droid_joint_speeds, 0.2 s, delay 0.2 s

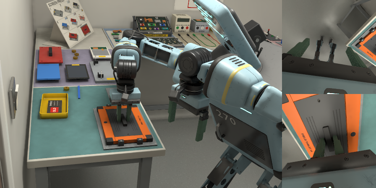R joints -38 111 74 127 98 -88 -11, 409 -311 39, 0 0 -100, 93 -38 0, 25. L joints 148 19 -87 100 -64 97 -97, 431 34 192, 0 0 -100, 0 -100 0, 110. Torso joints 336. Base. Camera 1082 621 713, -56 -70 -44, -80 59 8

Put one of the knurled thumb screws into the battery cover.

[0.13, -0.03, 0.04, -0.01, 0.13, -0.12, -0.08, 0.77, 0.00, 0.00, 0.00, 0.00, 0.00, 0.00, 0.00, 0.00, 0.000, 0.000, 0.000, 0.00]
